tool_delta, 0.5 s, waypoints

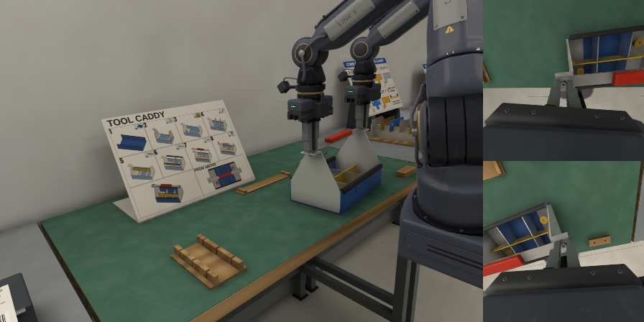R 363 224 1023, 0 100 0, 85 0 53, 10. L 160 224 806, 0 100 0, 82 0 57, 10. Base. Camera 1253, -2 30 95, 100 6 0

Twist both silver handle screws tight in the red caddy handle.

R500499501500500533490 L500501500500500533490 B500500500
